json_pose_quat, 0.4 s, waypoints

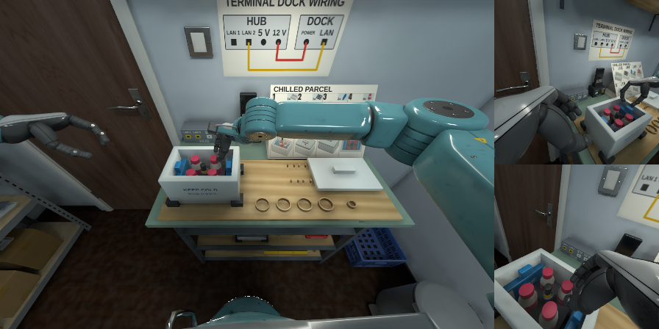R 522 64 173, -7 44 -89, 99 12 -1, 25, tips 15 27 124, 21 67 125, 4 67 125. L 475 359 254, -13 -69 -71, -98 19 0, 39, tips 15 -20 124, 21 -74 125, 4 -74 125. Base. Head -3 47. Camera 144 -5 523, 68 -4 -73, -5 -100 0
{"right": {"position": [0.522, 0.064, 0.173], "rotation": [0.176, -0.646, -0.728, -0.147], "gripper": 0.025, "thumb": [0.015, 0.027, 0.124], "index": [0.021, 0.067, 0.125], "middle": [0.004, 0.067, 0.125]}, "left": {"position": [0.475, 0.359, 0.254], "rotation": [0.293, 0.589, -0.712, 0.245], "gripper": 0.039, "thumb": [0.015, -0.020, 0.124], "index": [0.021, -0.074, 0.125], "middle": [0.004, -0.074, 0.125]}, "base": [0.000, 0.000, 0.000], "head": [-0.052, 0.820]}

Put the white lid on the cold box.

{"right": {"position": [0.527, -0.086, 0.181], "rotation": [0.176, -0.663, -0.710, -0.158], "gripper": 0.026, "thumb": [0.015, 0.026, 0.124]}, "left": {"position": [0.476, 0.359, 0.254]}, "head": [-0.053, 0.820]}
